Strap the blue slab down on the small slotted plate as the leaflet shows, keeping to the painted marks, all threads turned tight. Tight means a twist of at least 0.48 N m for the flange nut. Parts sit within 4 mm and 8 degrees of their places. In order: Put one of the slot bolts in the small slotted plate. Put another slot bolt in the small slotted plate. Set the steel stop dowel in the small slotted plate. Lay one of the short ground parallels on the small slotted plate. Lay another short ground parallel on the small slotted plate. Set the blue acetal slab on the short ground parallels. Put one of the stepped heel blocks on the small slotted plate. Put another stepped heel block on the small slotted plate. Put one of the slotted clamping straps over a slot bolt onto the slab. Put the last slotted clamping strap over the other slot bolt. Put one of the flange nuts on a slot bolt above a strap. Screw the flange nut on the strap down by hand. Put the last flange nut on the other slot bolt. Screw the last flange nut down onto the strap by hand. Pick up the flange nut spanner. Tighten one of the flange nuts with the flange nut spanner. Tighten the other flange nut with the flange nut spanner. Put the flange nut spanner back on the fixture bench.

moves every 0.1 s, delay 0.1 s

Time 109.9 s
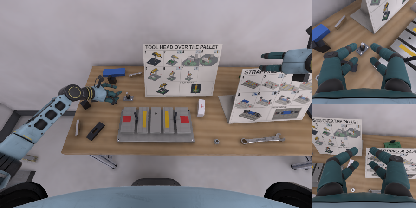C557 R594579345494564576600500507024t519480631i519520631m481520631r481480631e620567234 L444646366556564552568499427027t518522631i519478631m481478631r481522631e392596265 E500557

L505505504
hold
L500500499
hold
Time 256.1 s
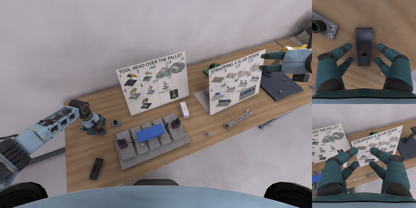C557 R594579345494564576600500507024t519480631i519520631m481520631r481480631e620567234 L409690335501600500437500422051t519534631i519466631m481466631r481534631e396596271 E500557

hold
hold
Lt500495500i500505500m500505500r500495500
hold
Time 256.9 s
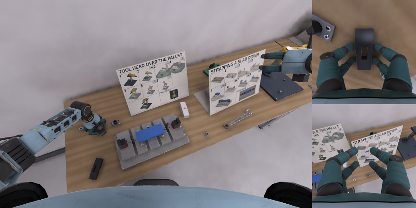C557 R594579345494564576600500507024t519480631i519520631m481520631r481480631e620567234 L410692336500600500437500422038t519527631i519472631m481472631r481527631e397596272 E500557

Lt500498500i500505500m500506500r500495500
Lt500501500i500505500m500501500r500500501
Lt500494498i500508498m500510497r500492498
Lt500483494i500523491m500524490r500476491
Lt500474490i500535483m500536482r500463482
Lt500473488i500537480m500538479r500462479
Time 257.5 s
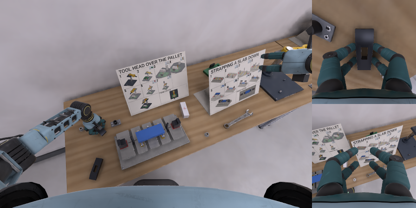C557 R594579345494564576600500507024t519480631i519520631m481520631r481480631e620567234 L410692335500600500437500422029t519523630i519477631m481478631r481523631e397596272 E500557

Lt500474489r500462480
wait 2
L500492499e494494501
L501484499
L504472497501498500500
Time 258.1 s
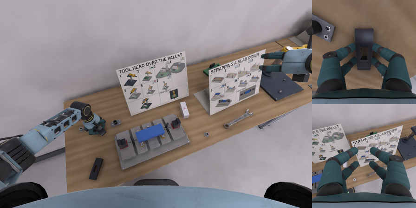C557 R594579345494564576600500507024t519480631i519520631m481520631r481480631e620567234 L410691335500600500437500422029t519523630i519477631m481477631r481523631e396595272 E500557

L510464494500495500500
L523459489500487500500
L537460483500480500500
L550463478500473500500
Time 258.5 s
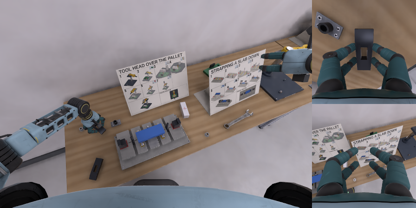C557 R594579345494564576600500507024t519480631i519520631m481520631r481480631e620567234 L414681334500600501444501417029t519523630i519477631m481478631r481523631e390591268 E500557

L558465475500469500500
L562466473500466499500
L563467473500465499500
L563467473500465499500
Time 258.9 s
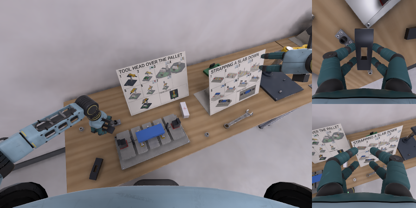C557 R594579345494564576600500507024t519480631i519520631m481520631r481480631e620567234 L432670326500600501474501403029t519523630i519477631m481478631r481523631e389593265 E500557

L563467473500466499500
L561468473500467499500
L558473475499468499500
L548490479499474500500
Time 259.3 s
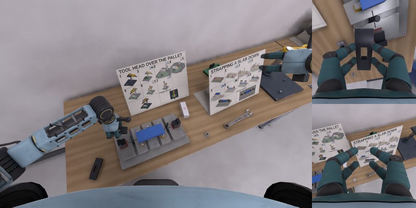C557 R594579345494564576600500507024t519480631i519520631m481520631r481480631e620567234 L452659317500600502512502401029t519523630i519477631m481478631r481523631e396599265 E500557

L536507484500480500500
L521518490500488500500
L510520494
L502514497
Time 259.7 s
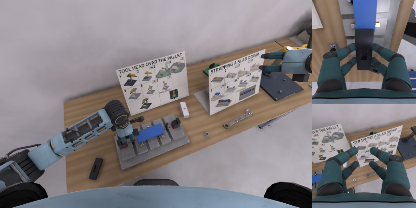C557 R594579345494564576600500507024t519480631i519520631m481520631r481480631e620567234 L463661312499600501534501406029t519523630i519477631m481478631r481523631e402604265 E500557

hold
hold
Lt500476490
hold
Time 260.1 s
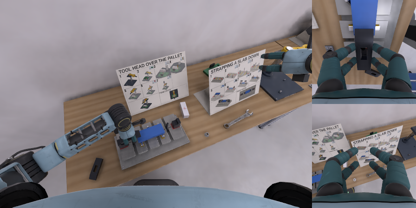C557 R594579345494564576600500507024t519480631i519520631m481520631r481480631e620567234 L463664312500600501534501406029t519523630i519477631m481478631r481523631e403604264 E500557

hold
L499501501
L499504502
L499507502
L499509501
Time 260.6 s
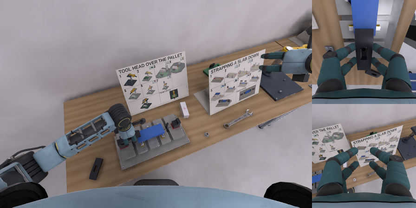C557 R594579345494564576600500507024t519480631i519520631m481520631r481480631e620567234 L463666313500600501534501406029t519523630i519477631m481478631r481523631e404605265 E500557

L499512499
L499515499
L499514499
L499511499
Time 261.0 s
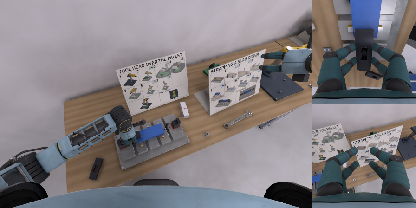C557 R594579345494564576600500507024t519480631i519520631m481520631r481480631e620567234 L463671313499600501534501406029t519523630i519477631m481478631r481523631e405605264 E500557

L499506499
hold
hold
hold
hold
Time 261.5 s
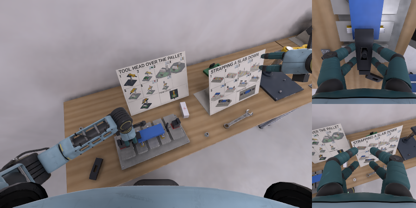C557 R594579345494564576600500507024t519480631i519520631m481520631r481480631e620567234 L463672313500600501534501406031t519524630i519477631m481477631r481524631e405606264 E500557

L499500499t500481494i500530487m500530487r500471487
Lt500494498i500511497m500511497r500489497
Lt500501500i500499500m500499500r500501500
Lt500503500i500497500m500497500r500503500
Lt500504500i500495500m500495500r500505500
Lt500507501i500493500m500492500r500507500
Lt500505501m500494500r500505500
hold
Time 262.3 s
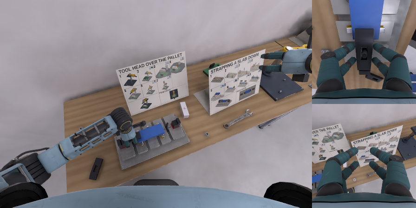C557 R594579345494564576600500507024t519480631i519520631m481520631r481480631e620567234 L463672313500600501534501406043t519530631i519471631m481470631r481530631e405606264 E500557

Li500499500m500499500
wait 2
L499493499
L499485499e495495504
L499472498500499499500
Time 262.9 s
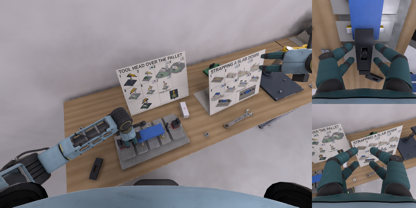C557 R594579345494564576600500507024t519480631i519520631m481520631r481480631e620567234 L463672313500600501534501406046t519531631i519469631m481469631r481531631e404605264 E500557

L497465496500498499500t500503500i500497500m500497500r500503500
L487466490500492500500
L476474482499485500500m500498500
L463489473499476500500i500499500
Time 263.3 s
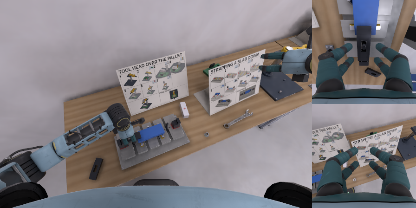C557 R594579345494564576600500507024t519480631i519520631m481520631r481480631e620567234 L461661311500600501539501408051t519533631i519467631m481467631r481533631e399603263 E500557

L455502466499470500500
L450512462499466500500
L448516460499465500500
L447517460499465500500
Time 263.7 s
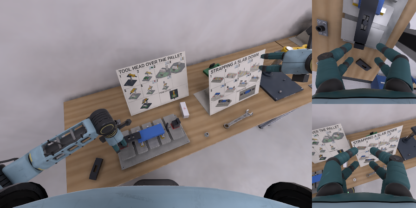C557 R594579345494564576600500507024t519480631i519520631m481520631r481480631e620567234 L448662301501600501566500425051t519534631i519466631m481466631r481534631e388597250 E500557

L448516461499465500500
L448516461499465501500e468456471
L450516462499466501500
L456519466500471501500
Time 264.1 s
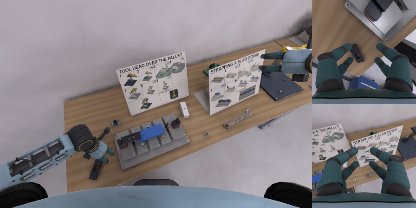C557 R594579346494564576600500507024t519480631i519520631m481520631r481480631e620567234 L430667289501600500590499457051t519534631i519466631m481466631r481534631e377584239 E500557

L464522472500476500500
L477524482500485500500
L487522490500492500500
L496516496
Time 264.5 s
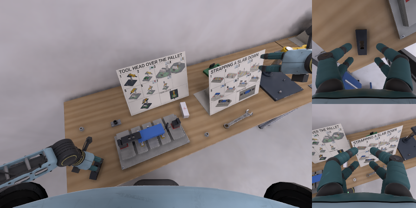C557 R594579346494564576600500507024t519480631i519520631m481520631r481480631e620567234 L419675281501600500598499481051t519534631i519466631m481466631r481534631e374578236 E500557

hold
hold
L500500499
hold
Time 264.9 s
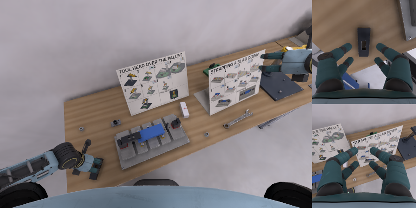C557 R594579346494564576600500507024t519480631i519520631m481520631r481480631e620567234 L419678281501600500598499483051t519534631i519466631m481466631r481534631e375579235 E500557

hold
L499505499
L499512499500499500500
L499521499
L499527499
L499528499
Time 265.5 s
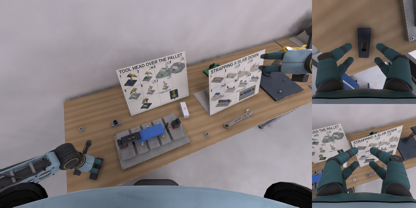C557 R594579346494564576600500507024t519480631i519520631m481520631r481480631e620567234 L419682281501600500599499483051t519534631i519466631m481466631r481534631e377584234 E500557

L500526499
L500521499
L500517499
L500511499
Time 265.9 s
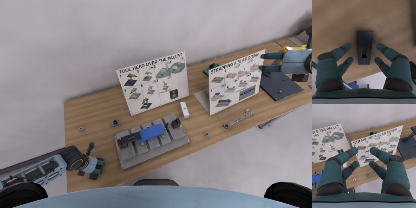C557 R594579346494564576600500507024t519480631i519520631m481520631r481480631e620567234 L418690281501600500599499483051t519534631i519466631m481466631r481534631e381589233 E500557

hold
hold
Lt500495500i500505500m500505500r500495500
hold
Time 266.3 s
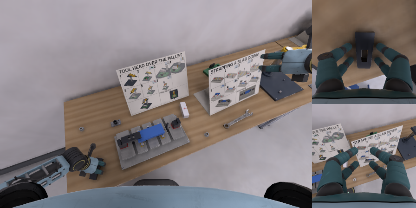C557 R594579346494564576600500507024t519480631i519520631m481520631r481480631e620567234 L419692281501600500599499483051t519534631i519466631m481466631r481534631e382590233 E500557

Lt500495500i500505500m500505500
Lt500495500i500505500m500505500r500495500
Lt500495500i500505500m500505500r500495500
Lt500495500i500505500m500505500
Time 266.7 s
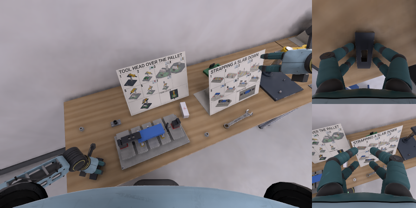C557 R594579346494564576600500507024t519480631i519520631m481520631r481480631e620567234 L419692281501600500599499483038t519527631i519472631m481472631r481528631e382590233 E500557

Lt500497500i500505500m500505500r500496500
Lt499500500i500505500m500505500r500495500
Lt500499500i500501500m500501500r500500501
Lt500488496i500515495m500516495r500486496
Lt500478492i500529488m500530487r500471488
Lt500472488i500538480m500539479r500461480
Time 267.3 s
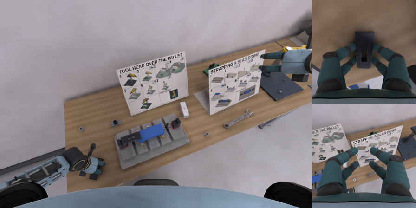C557 R594579346494564576600500507024t519480631i519520631m481520631r481480631e620567234 L419692281501600500599499483030t519523631i519477631m481477631r481523631e382590233 E500557

Lr500463480
Li500538480
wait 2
L499491499
L500482500500501500500
L501469504500503500500
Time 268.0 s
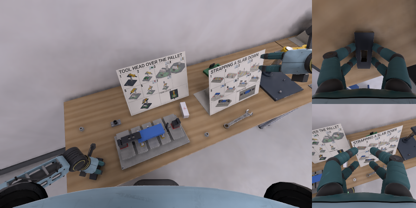C557 R594579346494564576600500507024t519480631i519520631m481520631r481480631e620567234 L418691281500600500599500483029t519523630i519477631m481477631r481523631e381589233 E500557

L502461511500506500500
L505454526500512500500
L509452541500518500500
L511453554500524500500
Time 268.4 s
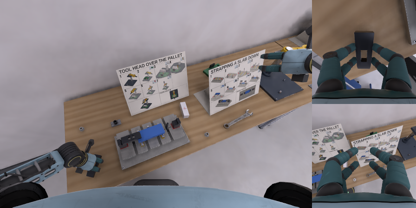C557 R594579346494564576600500507024t519480631i519520631m481520631r481480631e620567235 L420679286500600500597500475029t519523630i519477631m481477631r481523631e377584237 E500557

L512455560500527500500
L512459558500526500500
L511463551501523499500
L508471539501518499500
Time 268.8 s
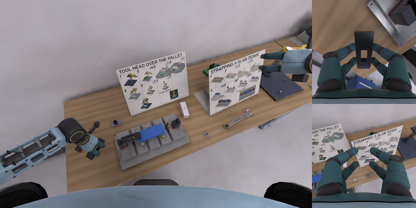C557 R594579345494564576600500507024t519480631i519520631m481520631r481480631e620567234 L424665304500600500586500449029t519523630i519477631m481477631r481523631e380588247 E500557

L506478528501513499500
L504487516
L502493507500504500500
hold
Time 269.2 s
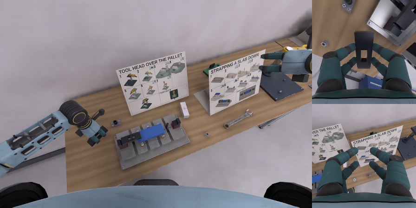C557 R594579345494564576600500507024t519480631i519520631m481520631r481480631e620567234 L426659313501600500578499437029t519523630i519477631m481477631r481523631e382589252 E500557

hold
L500498499501500500500
hold
hold
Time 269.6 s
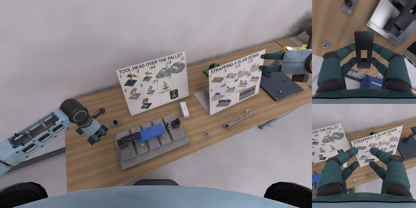C557 R594579345494564576600500507024t519480631i519520631m481520631r481480631e620567234 L426659314501600500577499437029t519523630i519477631m481477631r481523631e382589252 E500557

hold
B503497500
B512490500
B524481500
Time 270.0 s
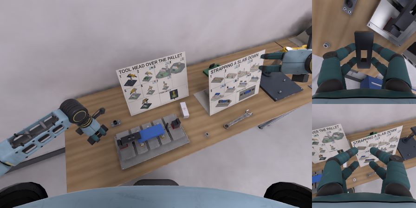C557 R594578346495564577600500507024t519480631i519520631m481520631r481480631e622567236 L426659314501600501577500437029t519523630i519477631m481477631r481523631e383589254 E500557

B535472500
B542466499
Lt500475490i500538479 B544464499
B541467499
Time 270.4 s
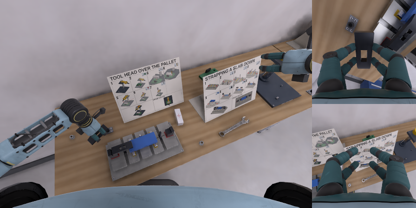C557 R594579345494564576600500507024t519480631i519520631m481520631r481480631e620567234 L426659314501600500577500437029t519523630i519477631m481477631r481523631e382589252 E500557

B533474500
B521484500
hold
hold
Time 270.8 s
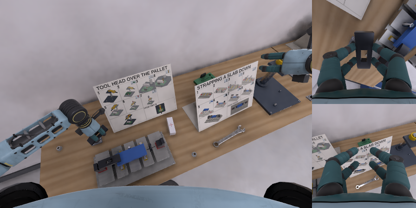C558 R593579344494565576600500507024t519480631i519520631m481520631r481480631e618568231 L425658312501600500577500437029t519523630i519477631m481477631r481523631e379588249 E500557

hold
hold
hold
hold
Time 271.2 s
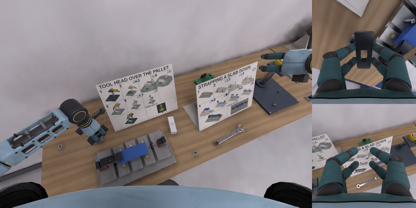C557 R594579346494564576600500507024t519480631i519520631m481520631r481480631e621567235 L426659314501600500577500437029t519523630i519477631m481477631r481523631e382589253 E500557

hold
hold
hold
hold
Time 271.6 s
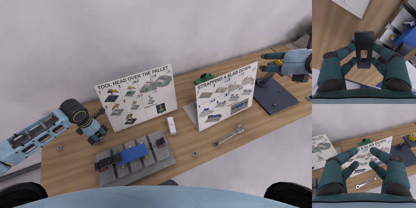C557 R594579345494564576600500507024t519480631i519520631m481520631r481480631e620567234 L426658314501600500577500437029t519523630i519477631m481477631r481523631e382589252 E500557

hold
hold
hold
L507498498500502500500
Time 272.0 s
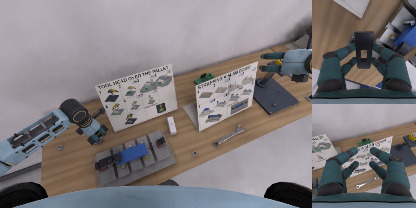C557 R594579345494564576600500507024t519480631i519520631m481520631r481480631e620567234 L426659314501600500577500437029t519523630i519477631m481477631r481523631e382589252 E500557

L516497496500504500500
L530496495500507500500
L543495494500509500500
L557495492500512500500
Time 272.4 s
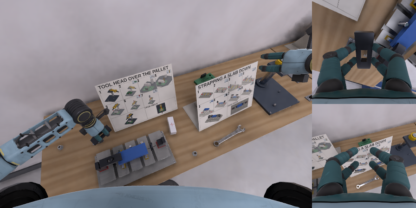C557 R594579345494564576600500507024t519480631i519520631m481520631r481480631e620567234 L434658313501600500573499432029t519523630i519477631m481477631r481523631e385593254 E500557

L567493491501515500500
L574493490501517499500
L576492490500517499500
L577492489500517499500
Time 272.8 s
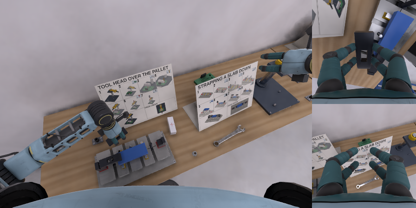C557 R594579345494564576600500507024t519480631i519520631m481520631r481480631e620567234 L456656310501600500560500420029t519523630i519477631m481477631r481523631e397602260 E500557

L577493489500518499500
L575494490500517499500
L570497490500516499500e551511525
L557507492500513499500
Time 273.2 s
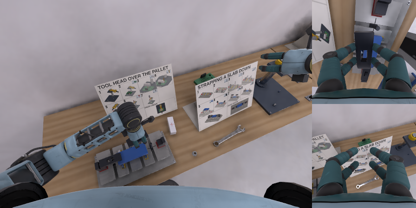C557 R594579345494564576600500507024t519480631i519520631m481520631r481480631e620567234 L480655306501600500544499410029t519523630i519477631m481477631r481523631e414608268 E500557

L541519494501510499500
L522525496
L509525497
L501517498
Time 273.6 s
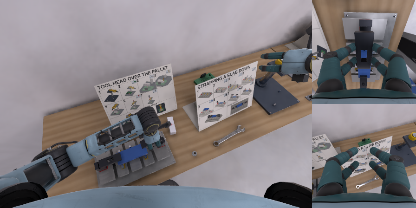C557 R594579345494564576600500507024t519480631i519520631m481520631r481480631e619567234 L491662305501600500536500407029t519523630i519477631m481477631r481523631e422609270 E500557

L499508498500500499500
L499502499
hold
hold
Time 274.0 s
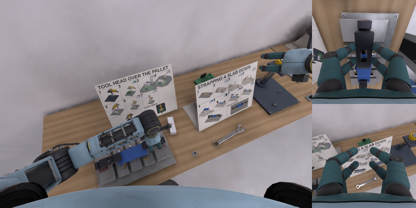C557 R594579345494564576600500507024t519480631i519520631m481520631r481480631e620567234 L492664305501600500536499407029t519523630i519477631m481477631r481523631e422610270 E500557

hold
L498498499
hold
L497501499
L497504499
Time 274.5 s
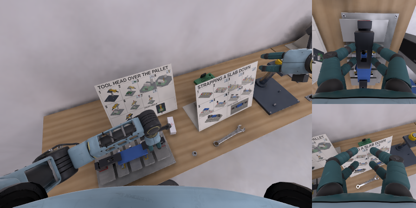C557 R594579345494564576600500507024t519480631i519520631m481520631r481480631e620567234 L491664305502600500536499407029t519523630i519477631m481477631r481523631e422610270 E500557

L497507499
L498509499
L498512499
L499514499
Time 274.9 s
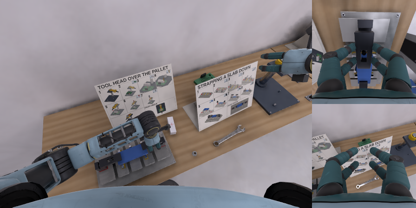C557 R594579345494564576600500507024t519480631i519520631m481520631r481480631e620567234 L491667305501600500536499407029t519523630i519477631m481477631r481523631e422610269 E500557

L499514499
L499511498
L499506498
L499502499
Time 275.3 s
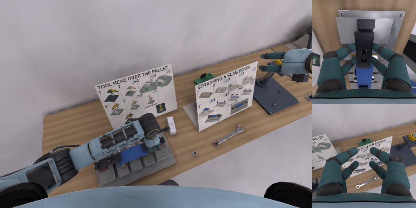C557 R594579345494564576600500507024t519480631i519520631m481520631r481480631e620567234 L491672305501600500536499407029t519523630i519477631m481477631r481523631e422610268 E500557

hold
Lt500476491m499538479
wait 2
L499500499t500487496i500521492m500521492r500480492
Lt500499500i500499500m500499500r500499500
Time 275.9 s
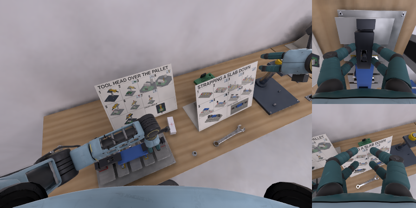C557 R594579345494564576600500507024t519480631i519520631m481520631r481480631e620567234 L491672305501600500536500407030t519523631i519477631m481477631r481523631e423610268 E500557

Lt500502500i500498500m500498500r500502500
Lt500504500i500496500m500496500r500504500
Lt500507500i500493500m500493500r500507500
Lt500507500i500493500m500493500r500507500
Lt500504500i500496500m500496500r500504500
